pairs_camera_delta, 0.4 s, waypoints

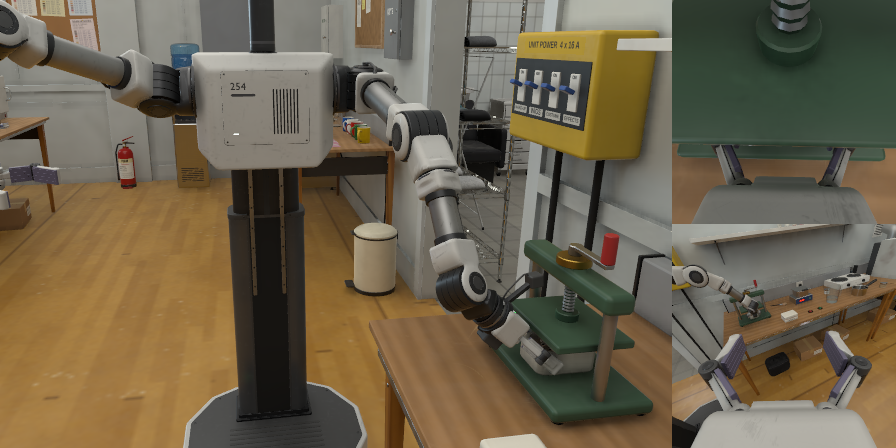R -444 -53 848, 97 14 -21, -25 38 -89, 96. L 378 236 1050, 75 58 31, 16 30 -94, 85. Camera 594, 0 -95 -30

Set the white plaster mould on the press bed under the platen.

R: position x=-1 y=+0 z=+0 rotation rx=-0.1 ry=+0.0 rz=+0.0 | L: position x=+1 y=+0 z=+1 rotation rx=-0.1 ry=+0.2 rz=-0.4 grip=-10
